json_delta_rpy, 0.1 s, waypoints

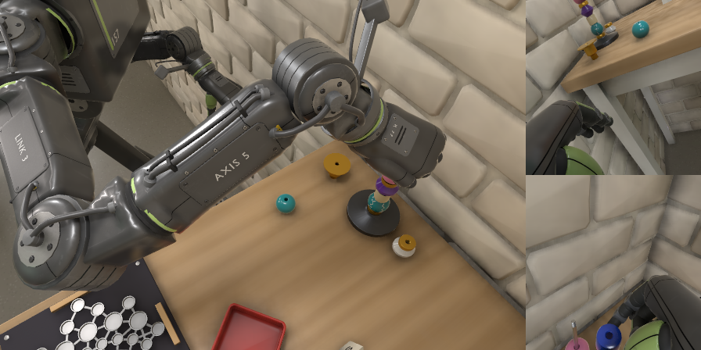R 592 -282 1157, 18 46 -87, 93 -37 -1, 13, tips 15 27 124, 15 65 125, 6 45 63, -10 42 56, -22 42 51. L 288 -8 863, 16 -28 -95, -87 41 -27, 96, tips 15 12 123, 21 -106 124, 4 -106 125, -13 -107 122, -28 -104 102. Base. Camera 435 -613 1553, -6 56 -83, 99 11 1

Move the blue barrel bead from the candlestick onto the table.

{"right": {"position": {"x": -7.3, "y": -10.2, "z": -71.7}, "rotation": {"roll": -0.1, "pitch": 0.0, "yaw": 0.1}, "grip": 0.00, "thumb": {"thumb_x": 0.8, "thumb_y": 9.3, "thumb_z": -2.4}, "index": {"index_x": 2.1, "index_y": -9.7, "index_z": -2.9}, "middle": {"middle_x": 0.0, "middle_y": 0.2, "middle_z": 0.1}, "ring": {"ring_x": -0.1, "ring_y": -0.2, "ring_z": -0.2}, "little": {"little_x": 0.7, "little_y": -0.9, "little_z": 0.7}}, "left": {"position": {"x": 1.1, "y": 0.8, "z": -0.5}, "rotation": {"roll": 0.4, "pitch": 0.1, "yaw": -0.2}}, "base": {"forward": -0.1, "left": 0.0, "turn_left": 0.0}}
